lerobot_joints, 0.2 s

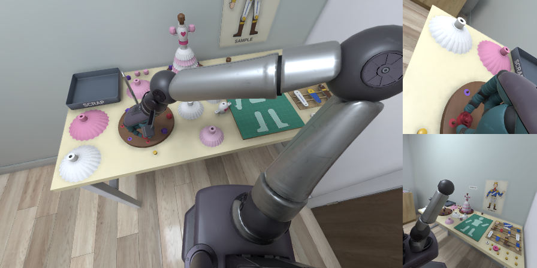R joints 25 29 88 113 -20 34 -18, 290 359 64, 0 -1 -100, 7 100 -1, 9, tips 15 29 124, 16 61 125, 7 45 63, -10 42 56, -22 41 51. Torso joints 436. Base. Camera 9 157 546, 52 2 -86, 3 -100 0
{"j1.pos": 24.9, "j2.pos": 29.3, "j3.pos": 88.5, "j4.pos": 113.1, "j5.pos": -20.2, "j6.pos": 33.6, "j7.pos": -17.6, "grip.pos": 10, "thumb_x.pos": 15.4, "thumb_y.pos": 28.5, "thumb_z.pos": 123.8, "index_x.pos": 15.7, "index_y.pos": 61.0, "index_z.pos": 125.1, "middle_x.pos": 6.9, "middle_y.pos": 44.7, "middle_z.pos": 63.0, "ring_x.pos": -10.3, "ring_y.pos": 42.2, "ring_z.pos": 56.4, "little_x.pos": -21.7, "little_y.pos": 41.4, "little_z.pos": 50.8, "t1.pos": 436.3, "forward.pos": 0.0, "left.pos": 0.0, "turn_left.pos": 0.0}

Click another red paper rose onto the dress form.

{"j1.pos": 23.7, "j2.pos": 29.2, "j3.pos": 87.5, "j4.pos": 112.9, "j5.pos": -20.4, "j6.pos": 33.0, "j7.pos": -17.3, "grip.pos": 0, "thumb_x.pos": 16.0, "thumb_y.pos": 38.4, "thumb_z.pos": 121.2, "index_x.pos": 17.5, "index_y.pos": 51.2, "index_z.pos": 122.1, "middle_x.pos": 6.9, "middle_y.pos": 44.5, "middle_z.pos": 63.0, "ring_x.pos": -10.5, "ring_y.pos": 42.2, "ring_z.pos": 56.5, "little_x.pos": -21.3, "little_y.pos": 41.4, "little_z.pos": 50.7, "t1.pos": 436.3, "forward.pos": 0.0, "left.pos": 0.1, "turn_left.pos": 0.0}
